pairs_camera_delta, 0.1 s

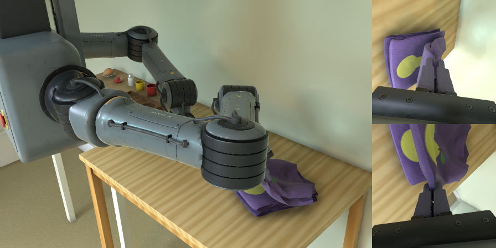R 203 140 1078, 45 64 63, 81 -58 1, 8. L 154 80 1201, 81 41 43, 53 -82 -22, 8. Base. Camera 777, -5 -88 -47

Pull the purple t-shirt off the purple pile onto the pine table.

R: position x=+11 y=-19 z=-5 rotation rx=+1.1 ry=+1.2 rz=-2.4 grip=-1 | L: position x=+11 y=-20 z=-5 rotation rx=+0.1 ry=-0.6 rz=+0.0 grip=-1 | base forward=+0 left=+0 turn_left=+0.0
